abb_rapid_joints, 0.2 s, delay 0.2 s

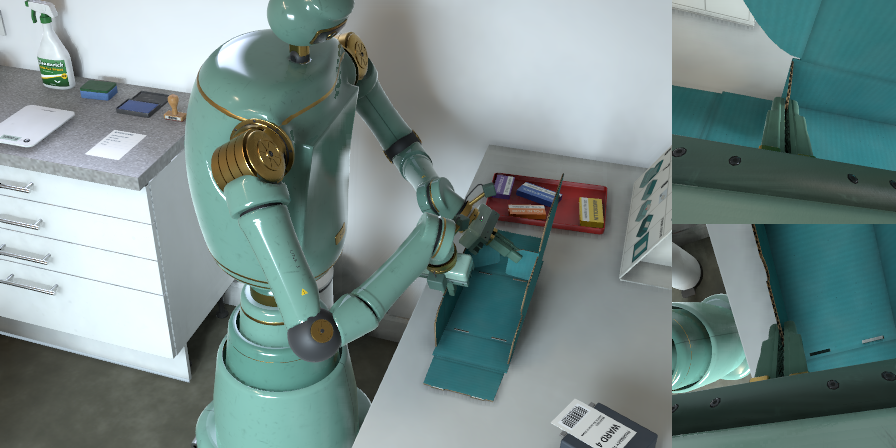R joints 43 32 -54 119 86 -97 9, 400 -49 71, 8 46 -89, 100 -8 5, 3. L joints 28 29 -57 117 4 -85 88, 506 116 64, 86 -3 -50, -5 -100 -1, 2. Torso joints 303. Base. Camera 666 -1429 1153, -29 78 -55, 94 33 -2
T_ROB_R: MoveAbsJ [43.0,32.2,-54.4,118.5,85.7,-97.5,9.0], vmax, fine, tool0;
T_ROB_R: g_MoveTo 3.4;
T_ROB_L: MoveAbsJ [27.9,29.0,-57.1,116.6,4.3,-84.6,88.3], vmax, fine, tool0;
T_ROB_L: g_MoveTo 2.3;
Set_torso [303.5];
Set_base [0.0,0.0,0.0];

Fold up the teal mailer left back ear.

T_ROB_R: MoveAbsJ [42.8,32.3,-54.2,118.4,84.9,-97.2,10.0], vmax, fine, tool0;
T_ROB_R: g_MoveTo 35.4;
T_ROB_L: MoveAbsJ [28.0,28.4,-57.1,115.1,4.8,-84.8,88.2], vmax, fine, tool0;
T_ROB_L: g_MoveTo 0.0;
